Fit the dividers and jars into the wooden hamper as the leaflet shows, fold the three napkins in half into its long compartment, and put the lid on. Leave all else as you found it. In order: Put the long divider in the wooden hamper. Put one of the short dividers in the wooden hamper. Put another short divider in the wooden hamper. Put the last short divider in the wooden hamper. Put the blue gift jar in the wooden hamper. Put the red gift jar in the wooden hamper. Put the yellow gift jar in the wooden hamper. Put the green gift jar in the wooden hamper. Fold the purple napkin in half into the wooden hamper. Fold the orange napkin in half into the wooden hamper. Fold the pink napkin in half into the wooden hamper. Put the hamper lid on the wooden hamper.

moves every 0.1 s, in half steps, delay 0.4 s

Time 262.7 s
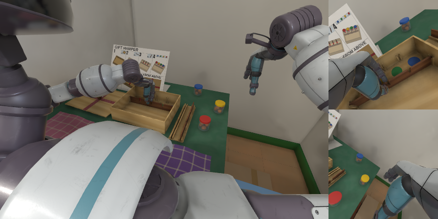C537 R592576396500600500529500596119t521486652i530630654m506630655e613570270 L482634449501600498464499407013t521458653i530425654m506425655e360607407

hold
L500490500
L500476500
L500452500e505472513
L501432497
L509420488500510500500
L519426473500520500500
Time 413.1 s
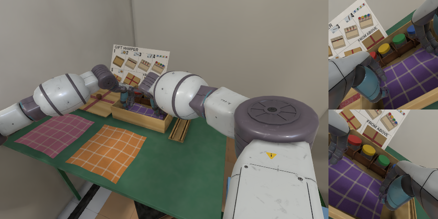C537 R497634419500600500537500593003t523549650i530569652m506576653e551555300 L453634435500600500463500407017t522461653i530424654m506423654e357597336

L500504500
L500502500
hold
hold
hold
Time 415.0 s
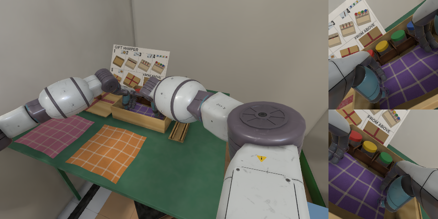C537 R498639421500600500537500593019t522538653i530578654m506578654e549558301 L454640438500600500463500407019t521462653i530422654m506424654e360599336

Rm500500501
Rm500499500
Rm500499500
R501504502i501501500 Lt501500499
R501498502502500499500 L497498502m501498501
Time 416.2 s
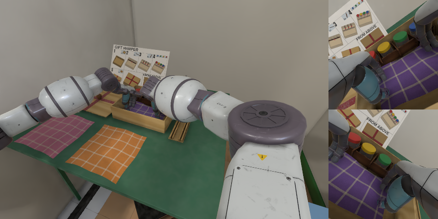C537 R498638422501600502537497593027t521535653i531583655m506582654e549558301 L454638439501600502463502407028t522466653i530419654m506416655e360598337

R495508487 L495508491
R496512493 L499510494502500499500
R499512498 L499510498
R500510500 L500512500
R500508500 L500510500
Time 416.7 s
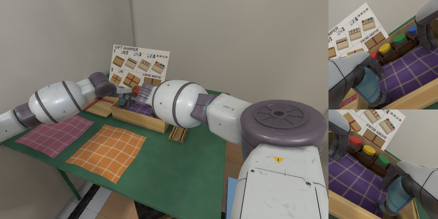C537 R496637417505599511537488592040t521528653i530588655m506588654e553556298 L452638435504599511463512408040t521472653i530412654m506412654e352600333

R500510500 L500510500
hold
hold
R502510503t500498501 L500510504t500502501
L501510506
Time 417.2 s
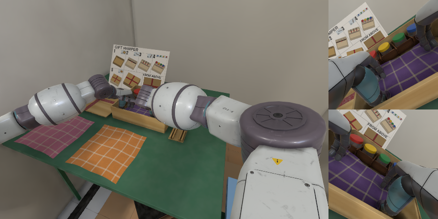C537 R496639417505599511537488592039t521529653i530588655m506588654e553556298 L452639434504599511463512408039t521471653i530412654m506412654e351602332

R501510506 L503510510
R502512508t500498500 L504512511
R503512510 L505512513
R505512509e497498502 L505512513
R506512510t501500500 L505512513t500497500
R506512510 L504512511
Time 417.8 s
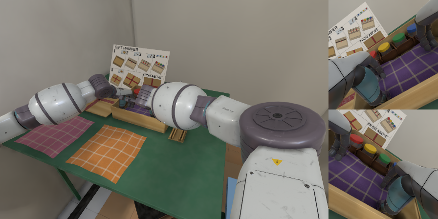C537 R496638417504599511537488592040t521528654i530588655m506588654e553557298 L452639435504599511463512408041t521473653i530412654m506412654e352602333

R505512509t501502500 L504512511t500496499
Rt501503500 L503512510t501495499
R503512505
Rt501504500
Lt501497500
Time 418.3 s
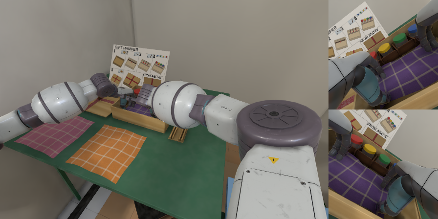C537 R496638418504599511537489592043t521525653i530588655m506588654e552556299 L453639437504599511463511408043t521475654i530412654m506412654e354601333

Rt501504500
hold
L500510504t500498500
R503510505t501502500 L501508506
R503508505 L502508508
R504506507 L503506510
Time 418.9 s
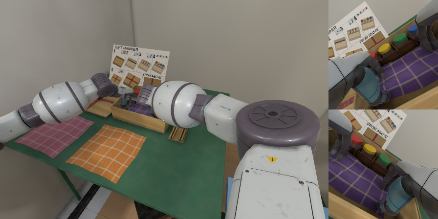C537 R496639419504599511537488592040t521528653i530588655m506588654e552556299 L454639438504599511463512408039t521472653i530412654m506412654e354602334

L503506510t500499500
R504506507 L503506510
L503506510
R506506506t501500499
L503506505
Lt499500500
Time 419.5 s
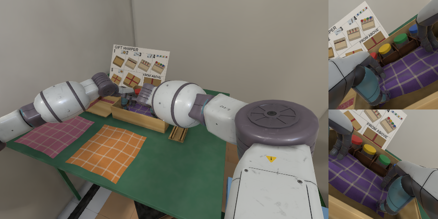C537 R497639420504599511537488592039t522529653i530588655m506588654e552556299 L454639439504599511463512408039t522471653i530412654m506412654e355601334

Lt499500500
Rt500500501 Lt500501500
R501504502t500499501 Lt501500500
Lt501500500
R501500502 L501500502t501500500
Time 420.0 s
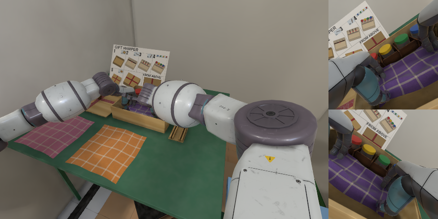C537 R497639420505599511537488592039t522529652i530588655m506588654e551557300 L454639440504599511463512408040t521472653i530412654m506412654e357601334

R501492502t499499500 L501492502t500501500
R501478502 L501478502
R500462500 L499462498e494478506
R501450497498500501500 L499448494498500501500
R500444496 L498442492
R498442497497500502500 L498442492496500500500
R496446497495500503500 L496444493495500503500
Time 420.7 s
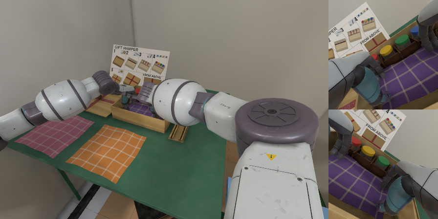C537 R497636421505599511537488592040t521528653i530588655m506588654e552555299 L454637441504599511463512408040t522473653i530412654m506412654e356601335

R497450499495500503500 L495448491495500503500
R499456498497500502500 L498454492495500503500
R499468498496500500500 L497468495
R499480498 L500480496
hold
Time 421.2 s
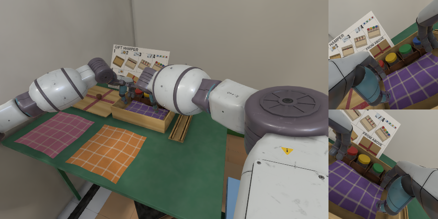C537 R497624420504600509537490592040t521528653i530588655m506588654e553549298 L454624439504600509463510408041t522473653i530412654m506412654e356594337

R500498500
hold
hold
hold
R500506500t500497500i500503500m500504500 L500504500t500503500i500496500m500496500
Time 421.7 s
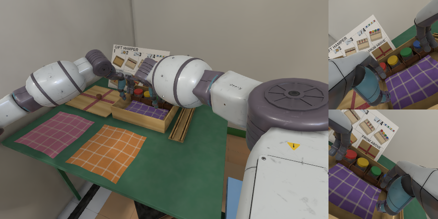C537 R497616419503600506537493593040t521528653i530588655m506588654e552545298 L453617437502600507463507407041t522473653i530412654m506412654e356591338

R500512500t500495500i500505500m500505500 L500512500t500505500i500495500m500495500
R500524500 L500524500t500504500e496504497
R498534501 L501534502i500498500
R498544501 L498544501
R498550501 L500552500
R500552500 L499556498
R500550500 L500552500
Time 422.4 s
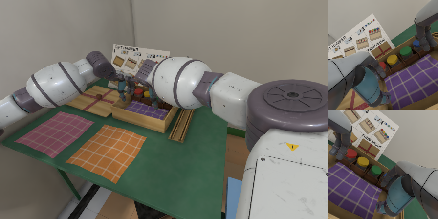C537 R497618419503600506537493593048t521524653i530592655m506592654e552546298 L453618437502600507463507407048t521476653i530408654m505408654e356591337

R499548498 L499550498
R499544498 L500544500
R500536500 L500538500e498510497
R500530500 L500530500
R500520500 L500518500
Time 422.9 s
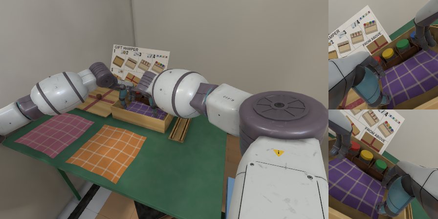C537 R496629420503600506537493593050t521523653i530593655m506593654e552552299 L453629437502600506463507407050t521477653i530407654m505407654e356597336

R500510500t500502500i500498500m500498500 L500512500t500498500i500501500m500502500
R501504502t501505500m500499500 L501506502t500496500m500501500
Rt501510499i500495499m500498499 L503506505t500492499i500505499m500502499
R501504506t501518497i500490498m500495499 L502506508t501483497i500510498m500505499
R502504508t502525494i500484497m500492498 L503506510t501482497i500511499m500506499
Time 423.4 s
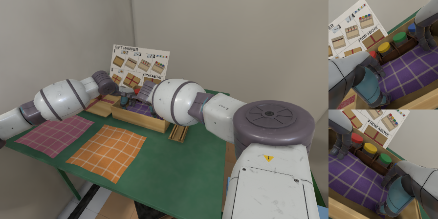C537 R496639419503600506537493593050t521523653i530593655m506593654e551557300 L453639437502600507463507407050t521477653i530407654m505407654e355600335

Rt502522494i500486497m500491498 L505504509t502480495i500512498m501508499
R502500503t501514496i500490498m500492499 L504500507t501488497i500509498m500507499
R502498503t500504500i500496500 L504498507t500497500i500504500m500504500
R502500503t499495503i500501501m500498501 L501498506t499507503i500497502m500501501
Rt499492504i500503502m500499501 L502500503t499509503
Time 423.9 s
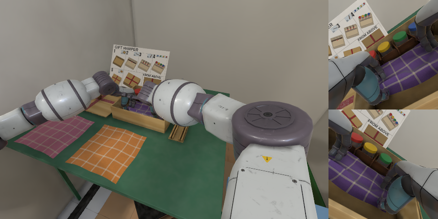C537 R497640420503600506537493593023t522541650i530582653m506587653e550558300 L453640438502600506463507407027t522462651i530417653m506412653e357600335

Rt499492503 Lt499514504i500493502m500498502
Rt499494502i500502501m500499501 Lt499514503i500493501m500497501
Rt499496502 Lt499513502
Rt499496502i500502501m500500501 Lt499511501i500498500
hold
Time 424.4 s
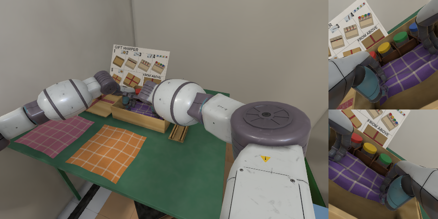C537 R497640421503600506537493593008t523549650i530574652m506580653e550558300 L454640440502600507463507407017t522457651i530421653m506418654e358600335

Lt500506501
Rm500499500
Rt500499500i500498500m500498500 Lt501500500i500501500m500502500
Rt501508498i500493499m500496499 L499506498t501494500i500505500m500505500
R500502500t502517494i500488496m500493497 L498506497t500493500m500505500
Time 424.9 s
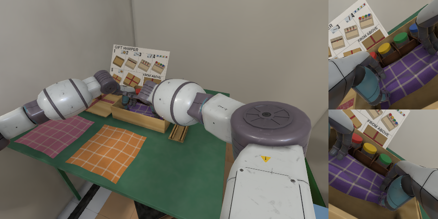C537 R497639421503600506537493593015t522543652i530578654m506579654e550558300 L454639440502600507463507407036t521471653i530415655m506415655e358599336

R499502498t502522492i500485495m500492497 L497506495t500494500i500505500m500505500
R499500498m500494498 L497506495t500494500i500505500m500505500
R499500498 L496506493t500494500i500505500m500505500
R499500498t502513495i499489496m501497499e498492501 L496506493t500495500i500505500m500506500
R499502498i499488495m501497499 L497506495t500494500i500505500m500506500
Rt503512495 L497504495t500495500i500505500m500506500
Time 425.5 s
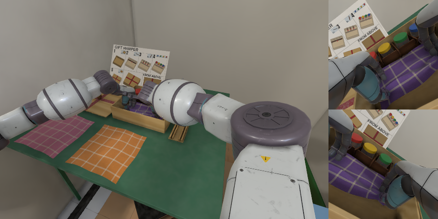C537 R497639421503600506537493593000t522553649i530570652m506572652e550558300 L454639439502600506463507407026t521467654i530420655m506421655e358600335

Rt503512495i499487495m500496499 L497504495t500494500i500505500m500506500
R500502500 L497504495t500494500i500505500m500506500
L497504495t500494500i500506500m500506500
Rt503513495i499486495 L497504495t500494500i500506500m500506500
Lt500494499i500506499
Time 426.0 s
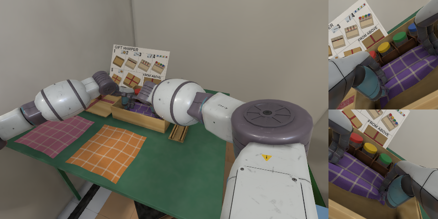C537 R496639420503600506537493593000t521556648i530571653m506570652e550557300 L454639438502600507463507407011t521459654i530427655m506429655e356600335

Lt500493499i500507499
Rt504514495m500496499 Lt501491498i500507498m500504498
Lt502481493i499513495m501508496
Ri500485494 Lt503471488i498520492m501511494
Rt504515494m500495498 Lt504468487i498521491m501512494
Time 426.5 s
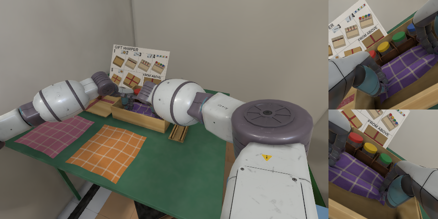C537 R496639420503600506537493593000t521556649i529570653m506569652e550557300 L453639436502600507463507407000t521453654i530433656m506437656e355600334

Lt504469487
Ri500484494
hold
R501500502m501496499 L498502501
R501496502t503514494 L498498501
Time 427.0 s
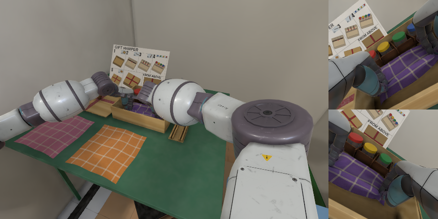C537 R496639420503600506537493593000t521557649i530571654m506568652e550557300 L453640436503600507463507407000t520452654i529435655m506438655e355600334

R500492500i498484494 L498492501
R500486500 L501486502
R500480500t504515494m500496499 L501480502
R501474502i499484493 L501474502
R499472503m500496498 L501470502
R499470503t504516493i500483493 L502470503
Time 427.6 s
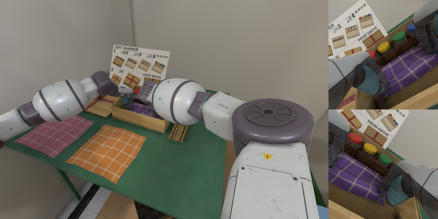C537 R496638420503600506537493593000t520558649i530569654m506566652e550556300 L453639436502600507463507407000t520452654i530436655m506438655e355600334

R500470504 L502470503
R502470503 L502470503
R502470503t504516493 L502468503e502480508
R502472503 L502470503
R502474503 L502472503
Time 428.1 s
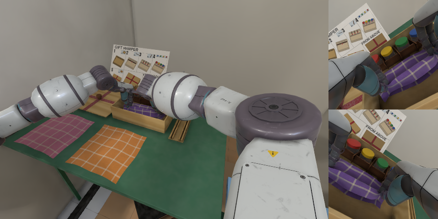C537 R496632420503600506537493593000t520558650i530569654m506565652e551553300 L453632437502600507463507407000t520451654i530436655m506438655e355598335

R500476504 L502476503
R499482503 L502482503
R501490502 L501490502
hold
hold
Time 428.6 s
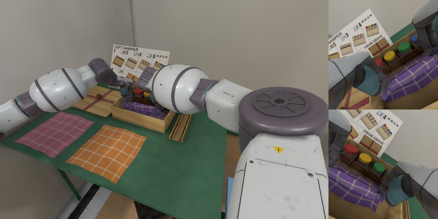C537 R497625421503600506537493593000t521558650i530569654m506565652e551550299 L454625438502600507463507407000t520451654i530436655m506438655e356594337

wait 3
R499494498 L500494500
R499486498 L501486497
R500472496 L500472496
R501462493 L499462494
R500452491 L501450493
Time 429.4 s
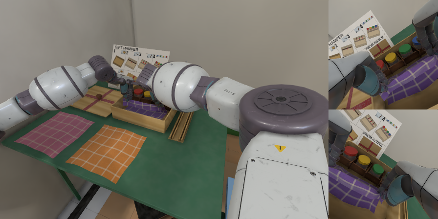C537 R497623422503600506537493593000t521558650i530569654m506565652e551549299 L454623438502600507463507407000t520451654i530436655m506438655e357593337

R499446489 L501444490
R497442486 L500442488e496470505
R496444481 L496444484
R493444479 L494444481
R492448474 L492448474
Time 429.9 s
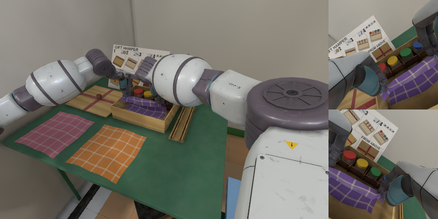C537 R497614420503600507537493593000t521558650i530569654m506565652e552545298 L454614437503600507463507407000t520451654i530436655m506438655e356590338

R493450472 L491450473
R491450468 L489452469
R489456469e509466483 L489454469
R489458472 L490460471
R492466477 L493466476
